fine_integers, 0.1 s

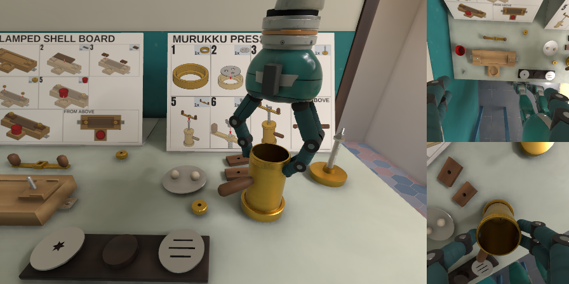R 452 -76 104, 0 0 -100, -54 -84 0, 49, tips 0 -33 145, 12 33 146, -12 32 146. L 455 375 430, 0 0 -100, 0 -100 0, 126, tips 0 75 145, 12 -74 147, -12 -74 147. Base. Head 1 29. Camera 198 2 266, 88 2 -48, 2 -100 0
45198,-7560,10405,-30106,8911,49,4926,0,-3341,14485,1152,3346,14631,-1152,3244,14584,45528,37454,43011,-31372,-6,-4,12610,0,7514,14544,1151,-7407,14654,-1152,-7407,14654,0,0,0,219,5020

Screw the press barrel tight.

45193,-7554,10209,-27149,15757,41,3416,0,-1035,13784,1151,1194,14130,-1152,1291,14182,45561,37440,42989,-31372,-7,-1,12610,0,7514,14544,1152,-7407,14654,-1151,-7407,14654,3,1,0,225,5020
